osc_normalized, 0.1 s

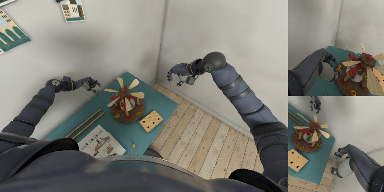R 514 -98 363, 5 -3 -100, 58 81 1, 30, tips 15 25 124, 24 69 125, 7 70 126, -9 40 65, -21 39 60. L 484 376 241, -1 -70 -72, -100 0 1, 15, tips 15 -26 124, 15 -68 125, 6 -43 74, -10 -40 66, -21 -39 60. Base. Camera 118 11 818, 52 8 -85, 15 -99 0

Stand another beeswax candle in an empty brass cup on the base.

[0.000, 0.000, 0.000, 0.000, 0.000, 0.000, 0.38, 0.000, 0.000, 0.000, 0.000, 0.000, 0.000, 0.000, 0.000, 0.000, 0.000, 0.000, 0.000, 0.000, 0.000, 0.000, -0.059, -0.030, 0.123, 0.000, 0.000, 0.000, 0.69, 0.000, 0.000, 0.000, 0.000, 0.000, 0.000, 0.000, 0.000, 0.000, 0.000, 0.000, 0.000, 0.000, 0.000, 0.000, 0.000, 0.000, 0.000]
